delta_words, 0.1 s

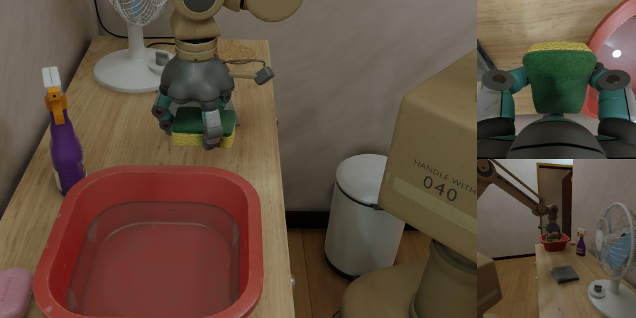R -50 467 707, 1 100 0, -58 1 -81, 60, tips 0 -39 120, 36 21 120, -35 20 120. Camera 624, 2 60 80, 100 -3 0

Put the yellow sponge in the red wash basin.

R left 13 up 9 near 56 ccw 1 tipleft 1 close 15t500503499i496498499m502499500
